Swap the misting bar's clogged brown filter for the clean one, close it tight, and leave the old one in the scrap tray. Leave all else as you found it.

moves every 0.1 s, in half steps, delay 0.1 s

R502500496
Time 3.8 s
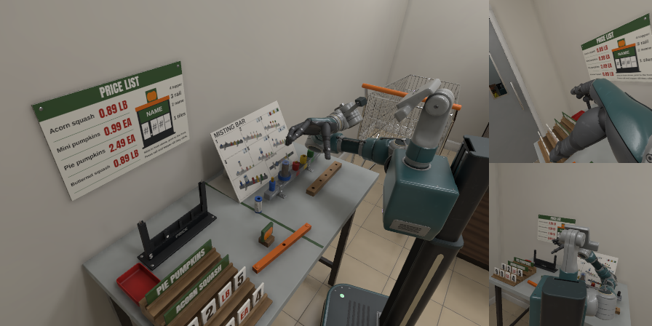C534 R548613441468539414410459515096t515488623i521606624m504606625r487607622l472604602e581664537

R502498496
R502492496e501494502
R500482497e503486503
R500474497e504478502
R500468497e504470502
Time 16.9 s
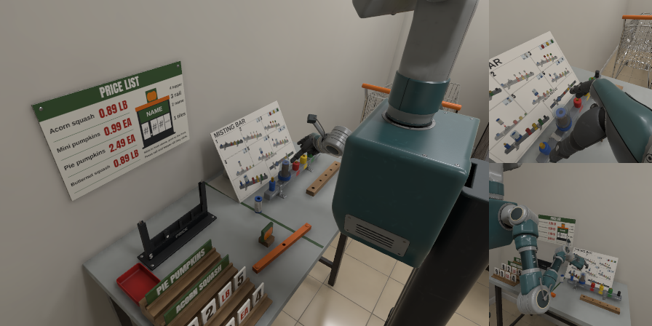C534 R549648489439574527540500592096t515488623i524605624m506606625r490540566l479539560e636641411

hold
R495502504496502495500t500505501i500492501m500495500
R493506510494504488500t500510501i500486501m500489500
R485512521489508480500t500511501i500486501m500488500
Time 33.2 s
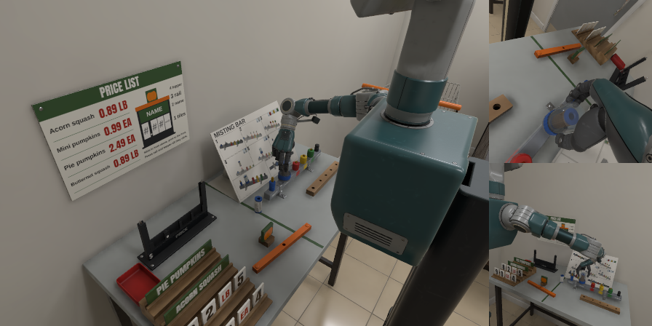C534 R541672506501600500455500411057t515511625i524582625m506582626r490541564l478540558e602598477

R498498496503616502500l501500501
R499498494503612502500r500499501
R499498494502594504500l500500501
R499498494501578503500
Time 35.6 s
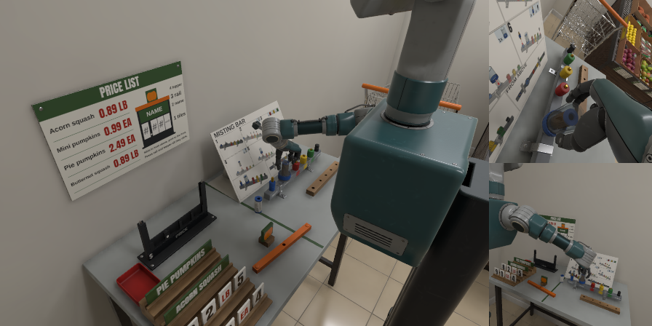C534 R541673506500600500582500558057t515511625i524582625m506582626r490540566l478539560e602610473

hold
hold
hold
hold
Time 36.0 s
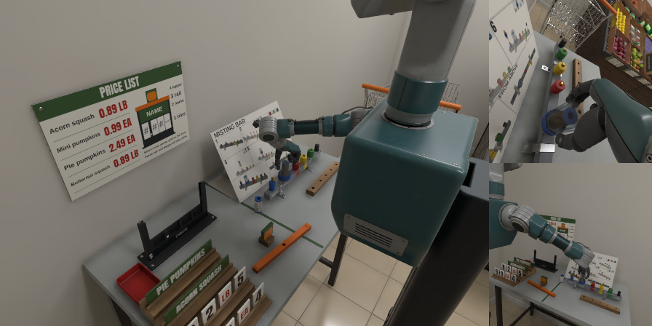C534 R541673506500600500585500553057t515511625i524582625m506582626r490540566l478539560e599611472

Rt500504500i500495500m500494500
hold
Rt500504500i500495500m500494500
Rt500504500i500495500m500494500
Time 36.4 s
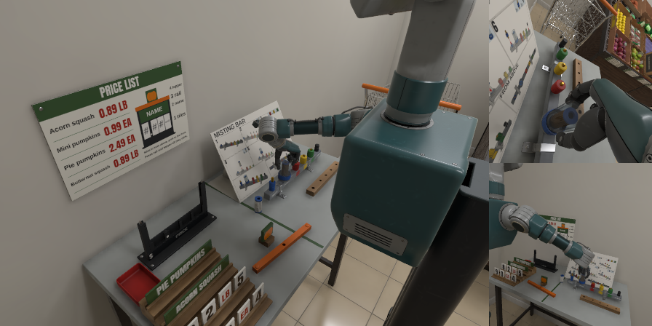C534 R541673506500600500585500553049t515514625i524578625m506578626r490540566l478539560e599611472

Rt500504500i500495500m500499500
R499498497t500504499i499500500m500500499
Rt500501500i499499500m500497499
R499498497500494500500t501509498i499495499m500492498r500501499l501500499
R499498497500456500500t501517497i499489498m500488497r500500497l501500497
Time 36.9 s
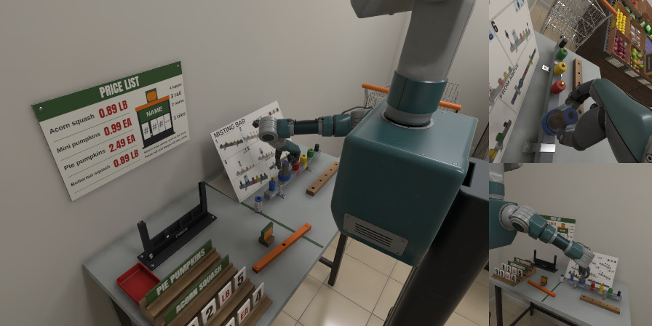C534 R541673506500600500585500553045t515517625i524576626m506576626r490540566l478539560e599611472

R499498497500412500500t502523495i499487497m500487496
R501498496500388500500i499488498r500500497
R501498496499386502500t501523495i499488498m500487496r500500497l501501497e587432504
R501498496497386501500
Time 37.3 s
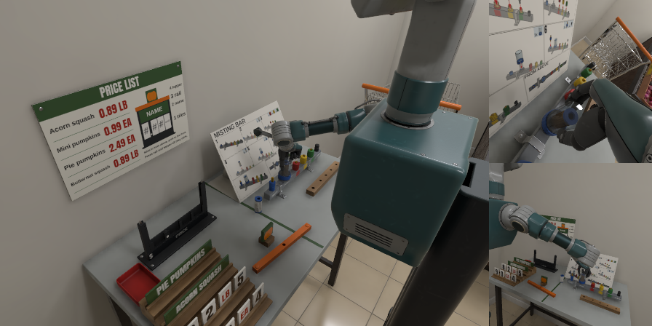C534 R541673506501600500538500593041t516518624i524574625m506574625r490540563l479539557e609605473

R501500496497386501500m500487497r500500497
R499500494499386502500r500501497l500500498
R502500494499390502500
R502500494499408502500r500501497l500500498
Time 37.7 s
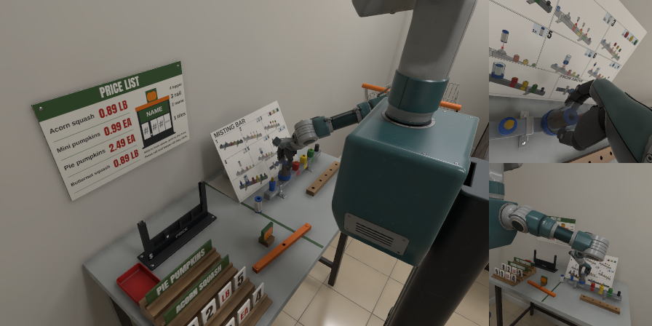C534 R541673506501600500458500591041t515518624i524574625m506574625r490540559l479540554e625591472

R502500494497428501500e514462500
R502502494497438501500
R502502494497442501500t501522495r500501499l500501499e499476504
R503502495497448501500
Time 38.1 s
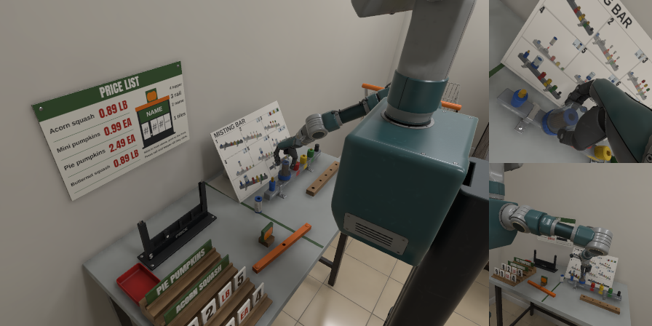C534 R541672506500600501418500557041t515518624i524574625m506575626r490541557l479540552e629583472

R503502495498454499500
R503502495498458499500r499501499l500501499
R502502497498458499500
R502502497498456499500
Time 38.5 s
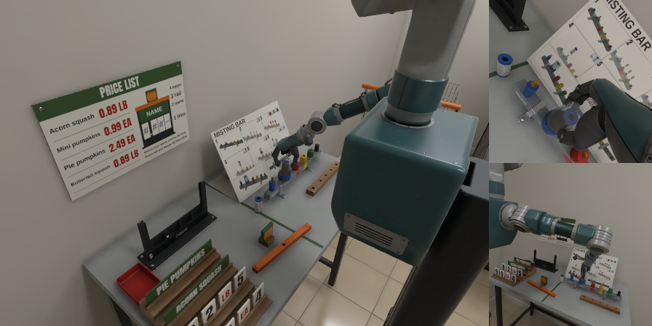C534 R541672506500600501404500527041t515518624i524574625m506575626r490542556l478541551e629581472

R503502495498448499500
R503502495498438499500
R501502496498434499500
R502500497498424499500e451530518
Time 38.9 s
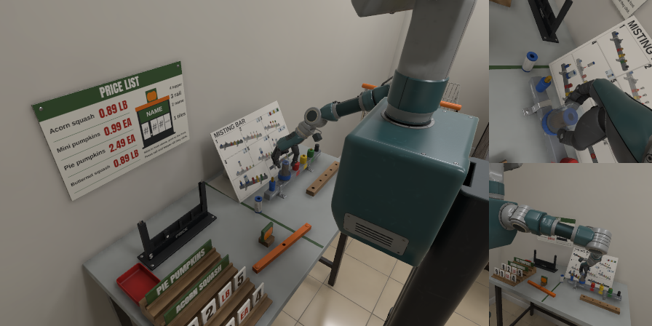C534 R541672506500600501401500488041t515518624i524574625m506574626r490542556l478542551e626583473

R502500497497404498500
R502500497497390498500
R502500497499386497500
R502498497499384497500e391528517
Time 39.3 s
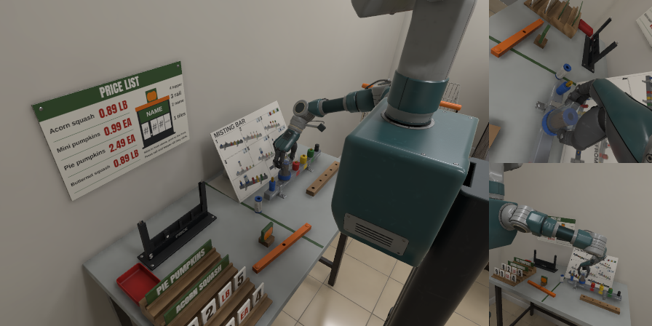C534 R541672506499600500431499428041t515518624i524574625m506574626r490542556l478542551e614590477

R502496497499384497500
R501494498498384496500
R501494498499386497500
R501492498501386496500e421496502
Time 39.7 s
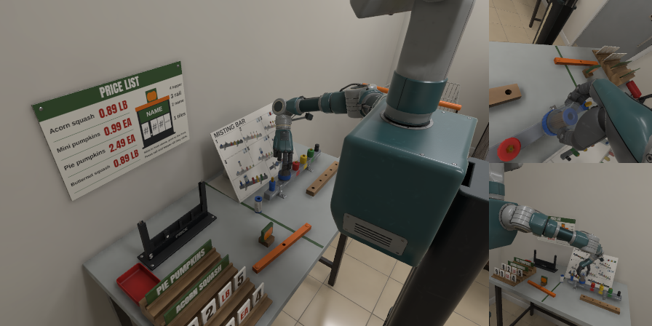C534 R541672506499600500507500400041t515518624i524574625m506574626r490542556l478542551e594595479

R501492498501384496500e438488501
R501492498499408497500
R501492498501454498500
R501492498
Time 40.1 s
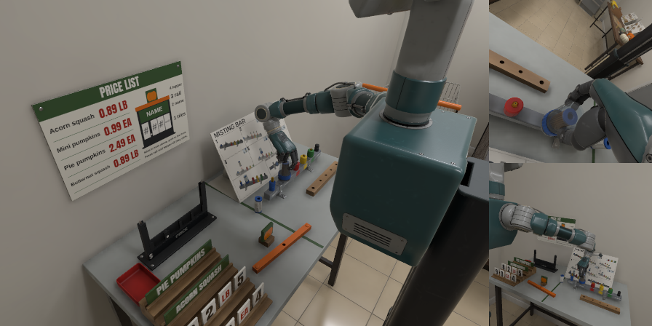C534 R541672506499600499570500428041t515518624i524574625m506574626r490542556l478542551e583593480

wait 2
Rt500512498i500494499m500493498
Rt500499500i500499500m500499500
Ri500501500m500501500
Rt500499500i500502500m500502500
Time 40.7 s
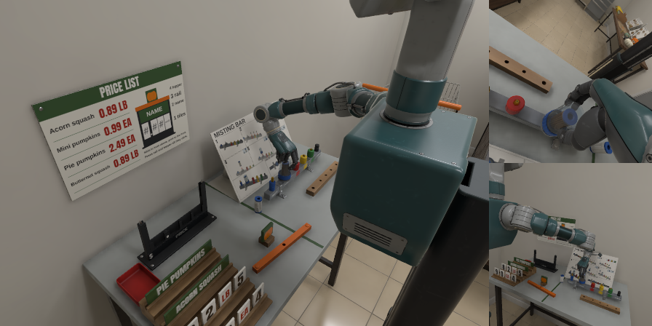C534 R541672506500600500571500429042t515517624i524574626m506575626r490542556l478542551e583593480

Rt500499500i500502500m500502500
R499498497500508500500t500497500i500503500m500502500
R501498496500544500500t500494500i500506500m500506499r500500503l500499503
R501500496502584501500t500495500m500505499r500499504
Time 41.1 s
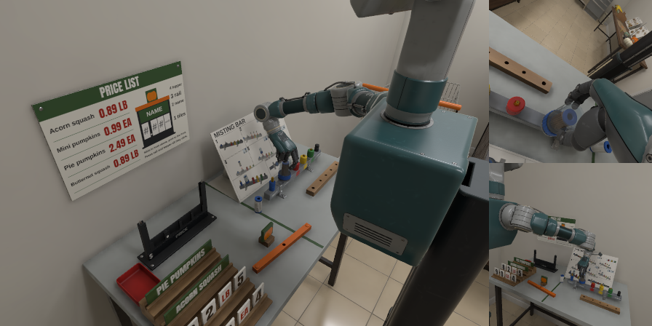C534 R541671506500600500569500428047t514515624i524577626m506578626r490542556l478542551e583593480

R503502495502608501500r500498507l501498506
R502500494502612501500t501500500i499502500l501499503e559502499
R502500494500612500500r500500504
R499498494502612501500r500500502l500500502
